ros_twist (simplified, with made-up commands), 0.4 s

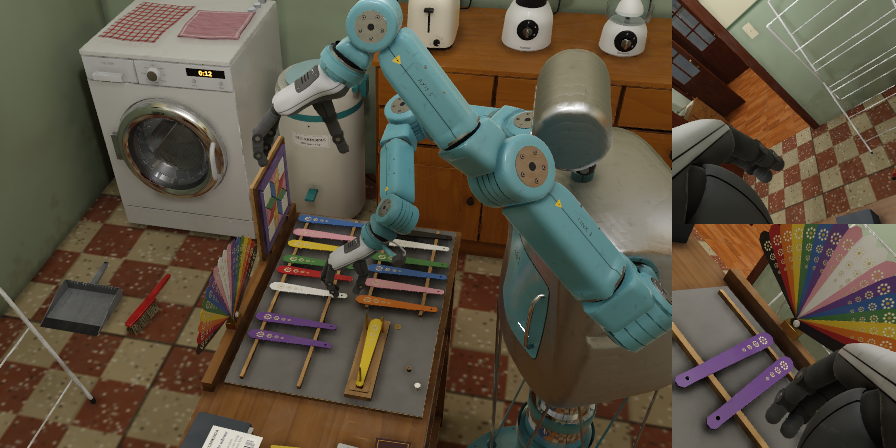R 455 -194 101, 4 2 -100, 99 -13 4, 28, tips 15 25 124, 24 69 126, 6 68 125. L 534 51 636, 0 0 -100, -100 0 0, 96, tips 15 12 123, 21 -106 124, 4 -106 125. Base. Camera 574 945 1225, -7 -77 -63, -99 12 -4

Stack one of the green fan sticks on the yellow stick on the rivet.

right_twist: {linear: {x: 0.032, y: -0.171, z: 0.002}, angular: {x: -0.01, y: 0.01, z: 1.17}}
right_gripper: {position: 0.028}
right_thumb: {thumb_x: 0.000, thumb_y: 0.000, thumb_z: 0.000}
right_index: {index_x: 0.000, index_y: 0.000, index_z: 0.000}
right_middle: {middle_x: 0.000, middle_y: 0.000, middle_z: 0.000}
left_twist: {linear: {x: 0.000, y: 0.000, z: 0.000}, angular: {x: 0.00, y: 0.00, z: 0.00}}
left_gripper: {position: 0.096}
left_thumb: {thumb_x: 0.000, thumb_y: 0.000, thumb_z: 0.000}
left_index: {index_x: 0.000, index_y: 0.000, index_z: 0.000}
left_middle: {middle_x: 0.000, middle_y: 0.000, middle_z: 0.000}
cmd_vel: {linear: {x: 0.000, y: 0.000}, angular: {z: 0.000}}
